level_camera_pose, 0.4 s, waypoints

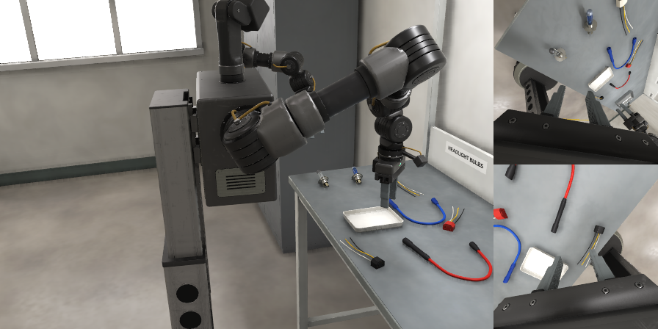R 360 597 1207, 0 100 0, -55 0 -83, 51. L 228 563 1713, 20 82 -53, 64 -52 -56, 40. Base. Camera 763, -2 37 93, 100 5 0
R590649552500600500445500417051 L557641678520582447564448444040 B500500500

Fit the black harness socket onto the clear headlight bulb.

R586657545500600500431500428051 L558650679524572435497433426040
